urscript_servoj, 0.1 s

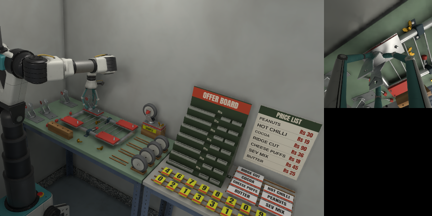R joints 88 20 -112 72 -85 72 22, 565 -44 61, -5 -5 -100, -88 -48 7, 36, tips 0 -24 197, 18 13 198, -23 15 198. Torso joints 424. Base. Camera -736 -1220 981, 81 38 -45, 49 -86 13
servoj([1.5381, 0.3469, -1.9542, 1.2485, -1.4777, 1.2495, 0.3907])
rq_move(202)
set_thumb([0.000, -0.024, 0.197])
set_index([0.018, 0.013, 0.198])
set_middle([-0.023, 0.015, 0.198])
set_torso([0.424])
set_base([0.000, 0.000, 0.0000])

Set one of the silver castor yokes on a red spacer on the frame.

servoj([1.5371, 0.3454, -1.9542, 1.2474, -1.4778, 1.2480, 0.3920])
rq_move(222)
set_thumb([0.000, -0.023, 0.197])
set_index([0.018, 0.013, 0.199])
set_middle([-0.023, 0.015, 0.199])
set_base([0.000, 0.000, 0.0002])
